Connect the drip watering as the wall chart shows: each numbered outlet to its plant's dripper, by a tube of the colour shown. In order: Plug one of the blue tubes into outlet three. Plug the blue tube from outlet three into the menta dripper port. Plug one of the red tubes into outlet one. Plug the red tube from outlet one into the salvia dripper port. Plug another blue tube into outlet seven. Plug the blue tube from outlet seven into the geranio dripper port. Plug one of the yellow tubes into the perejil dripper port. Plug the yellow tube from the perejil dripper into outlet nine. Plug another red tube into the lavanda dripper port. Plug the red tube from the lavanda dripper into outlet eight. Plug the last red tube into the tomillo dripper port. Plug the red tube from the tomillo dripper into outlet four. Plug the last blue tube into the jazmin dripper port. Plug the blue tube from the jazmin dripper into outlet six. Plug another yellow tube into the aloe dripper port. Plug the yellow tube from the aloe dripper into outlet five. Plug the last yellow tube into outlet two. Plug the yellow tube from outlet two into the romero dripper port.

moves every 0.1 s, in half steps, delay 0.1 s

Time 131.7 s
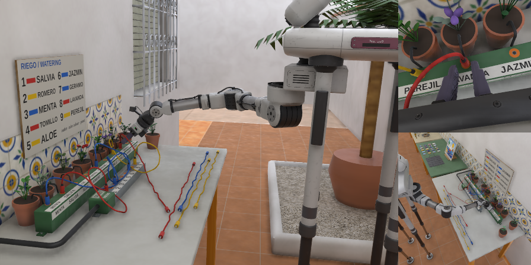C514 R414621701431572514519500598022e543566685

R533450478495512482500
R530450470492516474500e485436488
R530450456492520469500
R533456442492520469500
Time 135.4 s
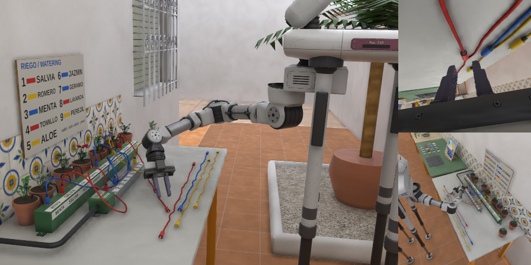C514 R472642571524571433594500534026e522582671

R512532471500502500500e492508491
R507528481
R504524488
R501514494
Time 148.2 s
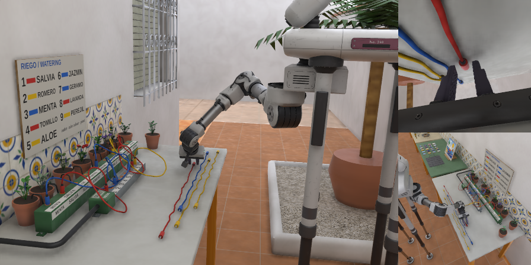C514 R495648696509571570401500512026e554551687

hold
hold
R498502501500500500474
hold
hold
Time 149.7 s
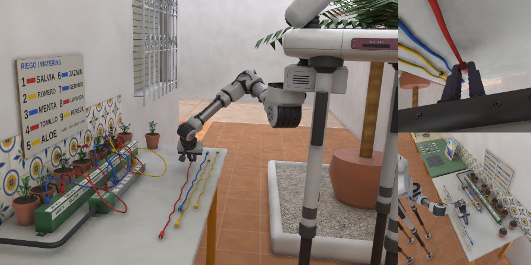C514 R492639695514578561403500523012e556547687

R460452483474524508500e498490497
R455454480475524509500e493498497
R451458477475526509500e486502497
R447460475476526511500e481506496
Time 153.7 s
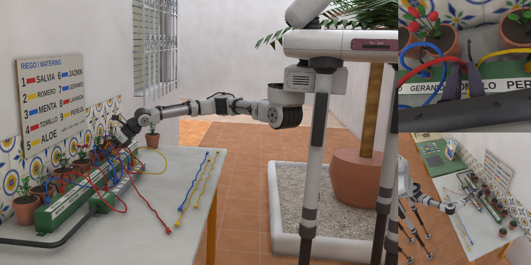C514 R399626655428569493501510599012e529574678

R502500513512500499500
R500500507519500497500
R500500500515500497500
R499502498506500498500
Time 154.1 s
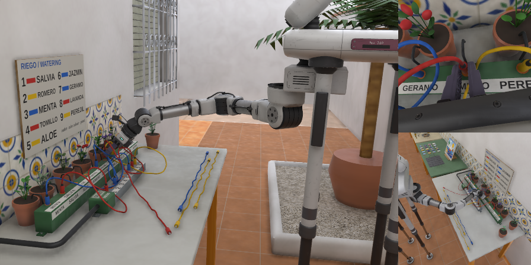C514 R400626656429571500501501600012e528572677

R500504500
R500508500
R500514500
R500518500e499504498
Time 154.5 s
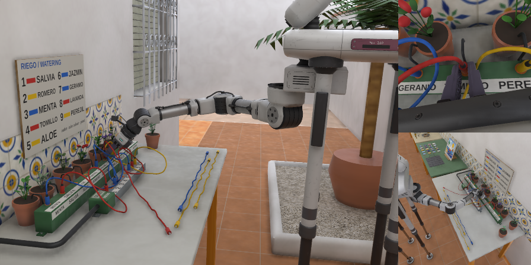C514 R400627656429571500501500600012e528572677

R501524502e499504498
R501528502
R501526502
hold
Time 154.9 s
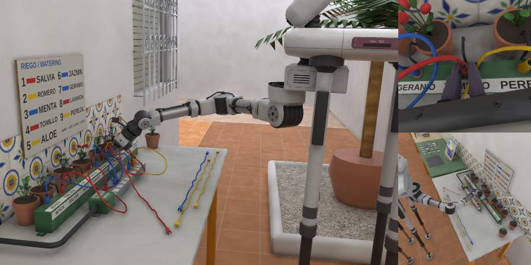C514 R400628656428570500501500600012e528573677

R499508503
R499496503
R501494502
hold
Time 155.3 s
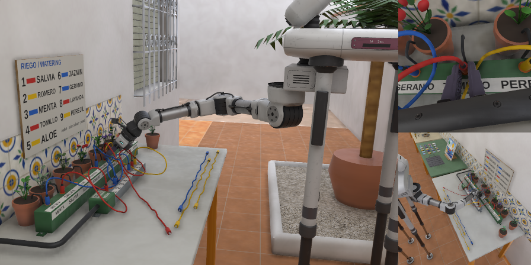C514 R400629656430571500501500600012e528573677

hold
R501494502501500502510
hold
hold
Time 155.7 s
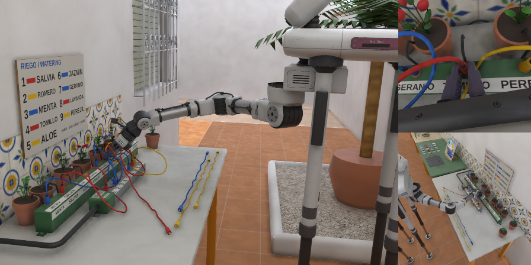C514 R400629656430571500500500600012e528573677

R501496502
hold
hold
hold
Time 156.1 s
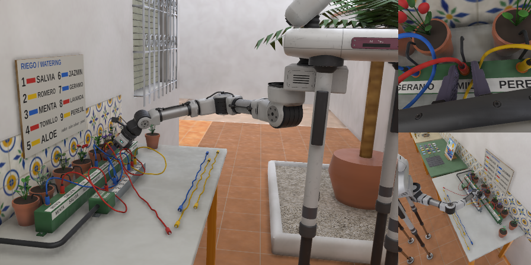C514 R400628656429571501501500600022e528572677

hold
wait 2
R499502498
hold
hold
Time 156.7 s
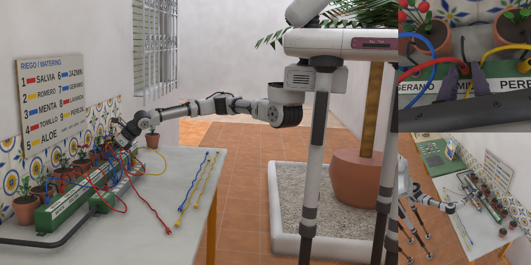C514 R400628656429571501501500600022e528573677

hold
R522480500
R540460499499500498500
R544452497500502493500
R536454493500502486504
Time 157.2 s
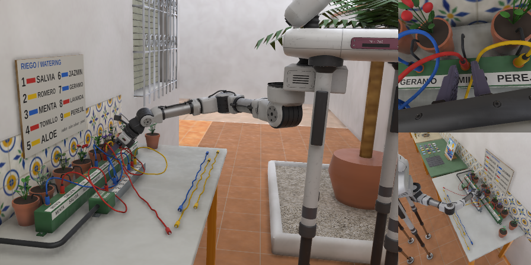C514 R405623656430571501501500600022e533568680

R529458490499504477500e494444494
R523458484498506468500e475440481
R524460474497508463500e464446471
R528462467498508461500e461452466
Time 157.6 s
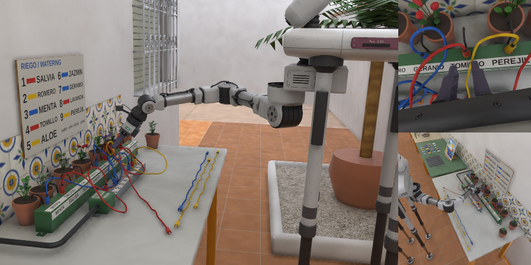C514 R412614653445583502505500600026e529557677

R532466457499510462500
R536468450497510463500
R539472440494512463500
R541476432494514463500
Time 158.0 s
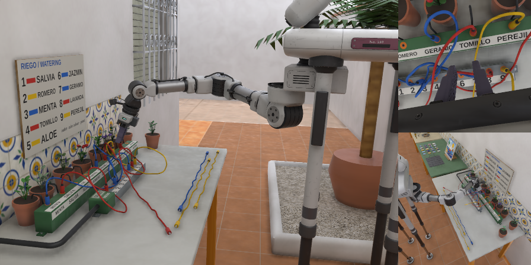C514 R420606641473596503513501599026e521549669

R544480422496514465500e461474456
R550484416494514466500e465476458
R553486410494516466500
R554492404492518467500
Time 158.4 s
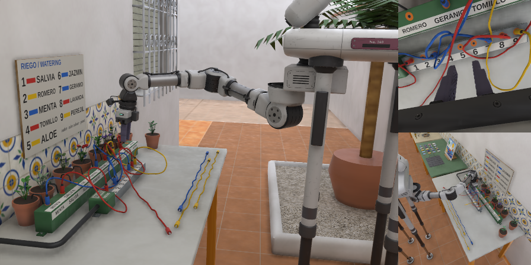C514 R429603626496600501522500597026e513545661

R555498398491518468500
R555502398489518469500e474506469
R555506398488520472500e476506471
R554508397489522473500e478512474
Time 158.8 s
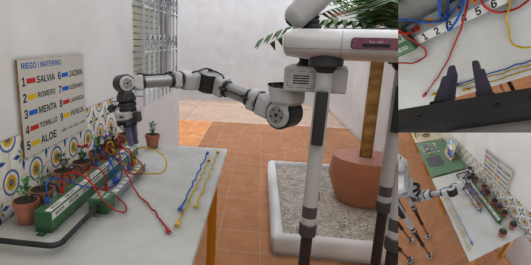C514 R443602601521597491537500593026e508546654

R554514397489522476500
R552518398488522479500
R552522398488524479500
R550526399487524480500e487526487
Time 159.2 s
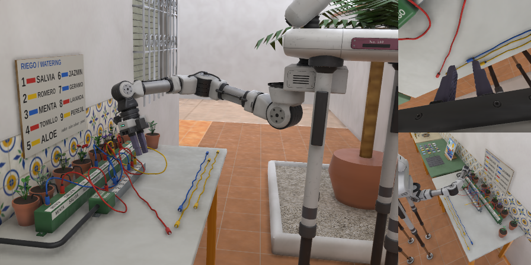C514 R453605582533592480551500586026e503551650

R549530400485526481500
R548536403486528483500
R546542407486530486500
R542546415487532487500e497542502
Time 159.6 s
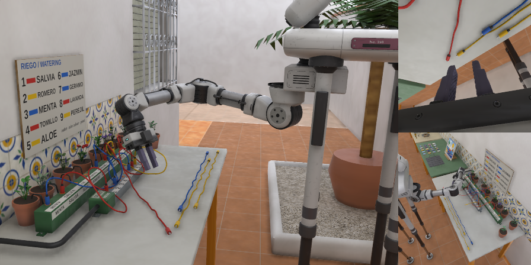C514 R465614558540584462569500572026e501559648

R537552422485534488500e504538509
R532556433486536490500
R524560446487536492500
R519562456487536494500
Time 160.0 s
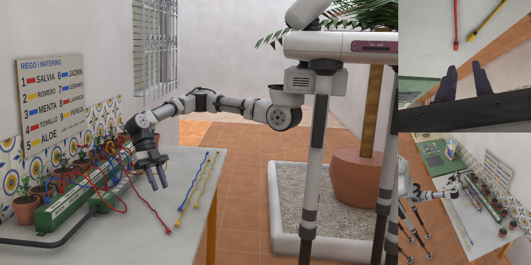C514 R472625543535576445585499552026e501568649

R514566467488536496500
R509564477491534497500
R505540489494522499500
R501514497
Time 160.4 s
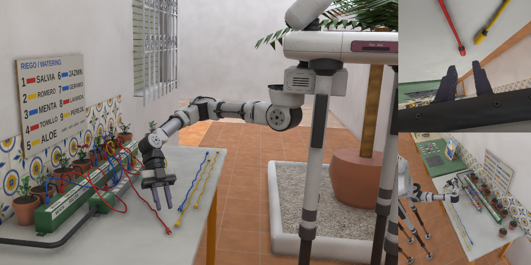C514 R474637537524571434594499533026e504576653

R498502501
hold
hold
hold
R506516479e489504481
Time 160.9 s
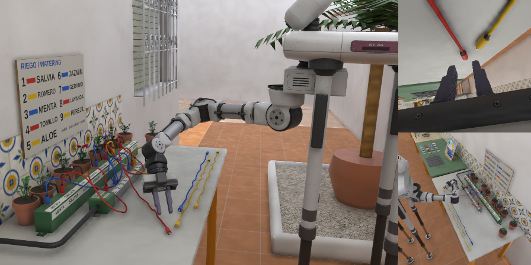C514 R474638537522571433595500531026e504576653

R513530458500498500500e482508469
R514536457500496500500e481512467
R511534469
R507528481
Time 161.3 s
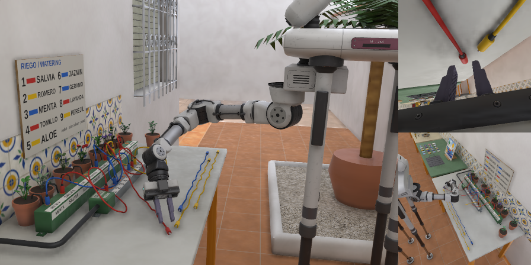C514 R477644530524571433594500533026e500579647

R504524488
R503516493
hold
hold
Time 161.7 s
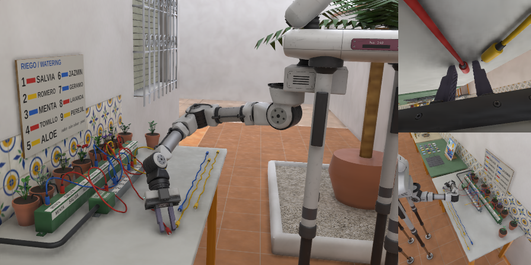C514 R477648528524571433594500533026e500581645

R500502500500500500474
hold
hold
hold
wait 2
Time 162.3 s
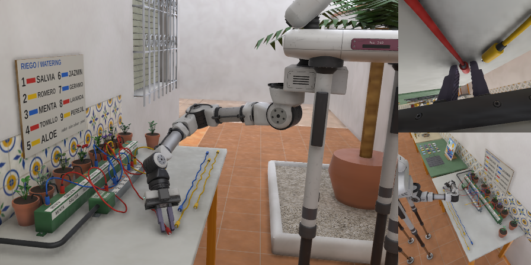C514 R477648527523571433594500533013e500581645

hold
hold
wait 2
R498474504503494501500
R493444512504486502500
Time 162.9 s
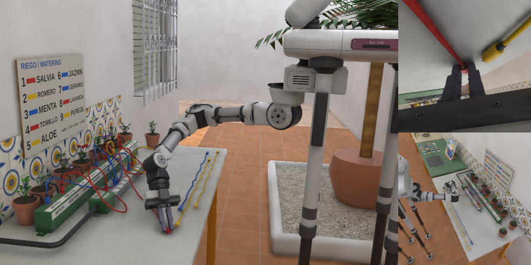C514 R477646528524571434594500534012e500580645

R486424519507476503500e492454496
R480420528509470503500
R474420537512466507500
R471424546513466508500
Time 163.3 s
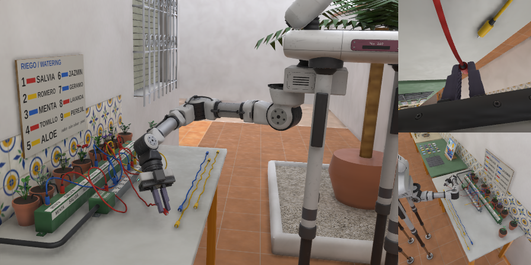C514 R473629534534576445585501553012e498570643

R467430555514466510500e493446486
R465436562515466512500e497444488
R461446572516468513500e500450493
R460456577516470516500e505452497
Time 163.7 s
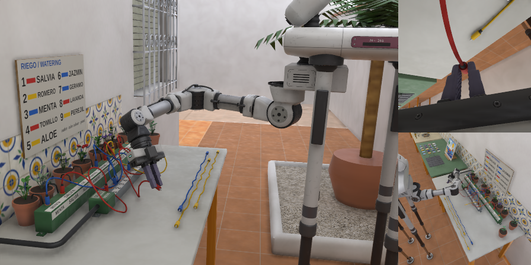C514 R466615547538585463569501572012e497559641

R456460582517472518500
R457466584516472521500
R455474588516474523500
R453482589516476523500
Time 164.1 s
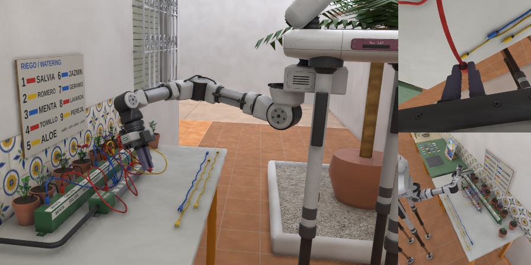C514 R456608566530593480553501585012e500550643

R455488588515478526500e520466523
R456494585516480528500e525464527
R456498582514480529500
R458504581513482530500
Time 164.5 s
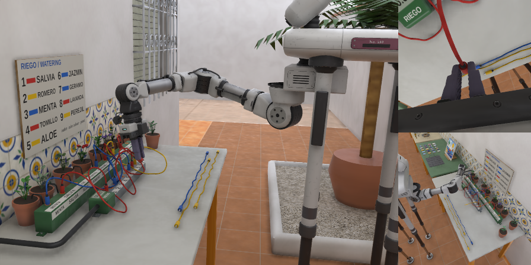C514 R447606584513599494538500592012e505544649

R460510577512484533500
R461514572511484534500e534488540
R461518564511484534500e534488537
R463522560511486534500
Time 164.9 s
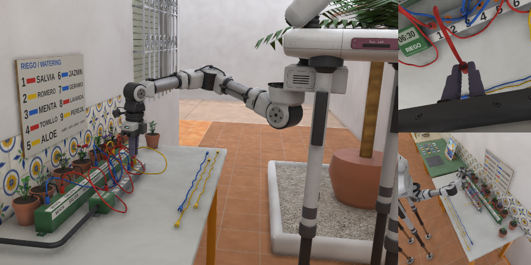C514 R438609600488599503526500596012e512542658

R466526554509488535500
R468530550507490536500
R470532544507490536500
R472534538507492536500
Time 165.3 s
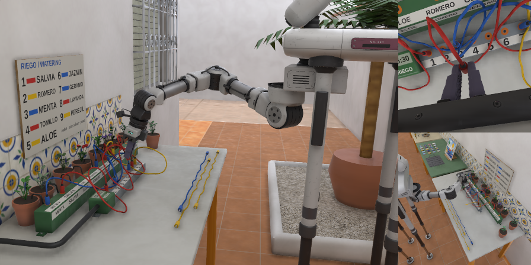C514 R430616612459591508518500598012e519544666

R474538529506492537500e523520528
R477542523504492535500e518526524
R478542517504494535500
R479542512504494531500
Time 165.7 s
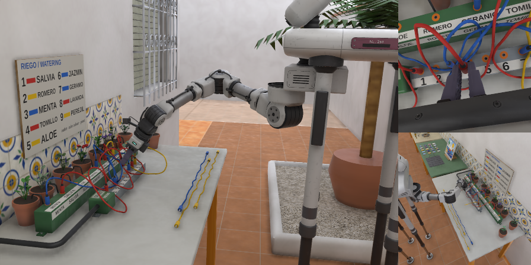C514 R425625617436577508513500599012e523550671

R480540506503496522500
R482538505502498513500e494540502
R488524503
hold
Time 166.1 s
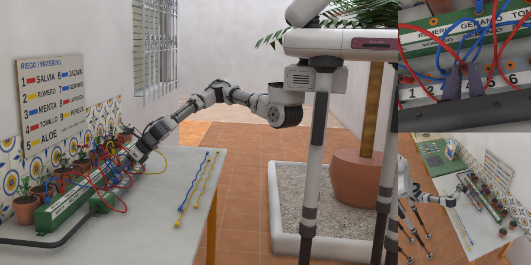C514 R422631617430571508511500599012e523558673

R500502500
hold
hold
R500500500
R493502500501500494500
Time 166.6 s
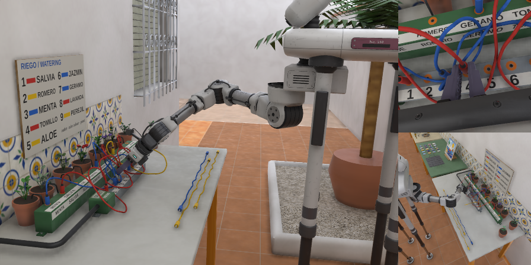C514 R422632617430571508511500599012e523558673

R478508500502500484500
R474514498503500476500
R482516498503500472500
R494512499503500469500
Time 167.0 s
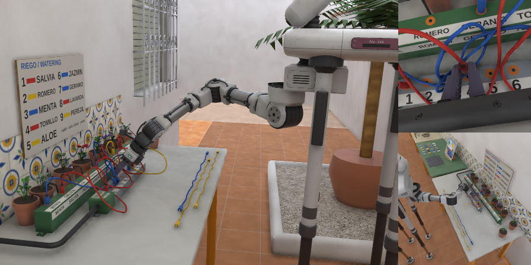C514 R418634617440579509511497599012e516555667

R504508502505500468500e469482465
R513504501504500471500e481480474
R523502502502500477500
R528500503502500484500
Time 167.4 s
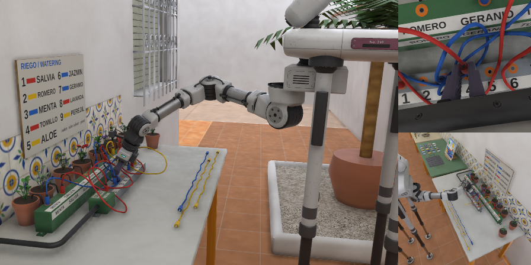C514 R420635617460591511509492599012e512552662

R529502504502502489500
R527500504
R521498503500500500500
R511496502498500511500
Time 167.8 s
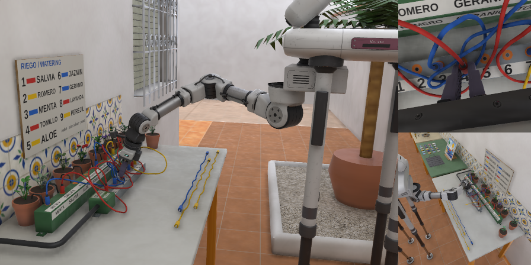C514 R425635618464593512510491599012e514551663

R497492502497500524500
R487492499496500534500e524496522
R484492498496500537500
R485492496497500536500
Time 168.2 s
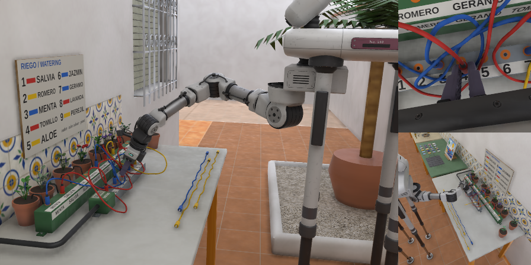C514 R424634618447584510511495599012e519551668

R485492496497500536500
R489494498497498528500
R494496499497498514500
hold
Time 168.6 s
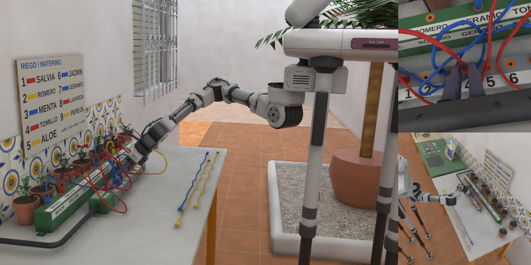C514 R422632617430571508511500599012e522557672

hold
hold
R500508500
R500514500
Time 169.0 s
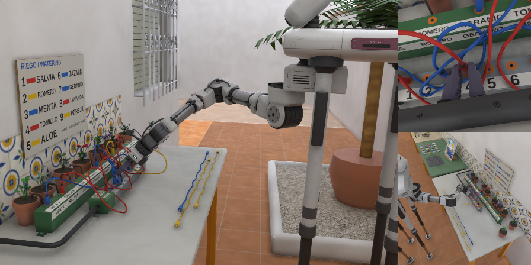C514 R422633617430571508511500599012e522557672

R500516500
R500516500e496508498
R500518500e496508498
R502520499e497514499
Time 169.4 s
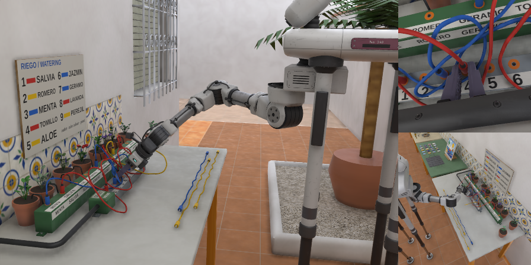C514 R421636617430571508511500599012e521559672

R502524499e497514499
R502528499e497516499
R502526499e496512498
Re495506496
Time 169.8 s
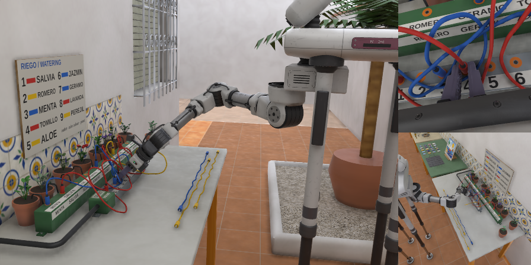C514 R421637617428569508511500599012e521562672

R502508499
R502500499
R502498499
hold
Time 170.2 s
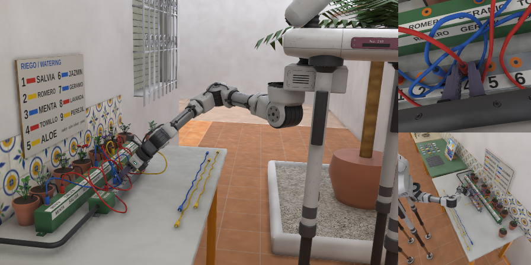C514 R421637617430571508511500599012e521561672

hold
R502498499500500500510
hold
hold
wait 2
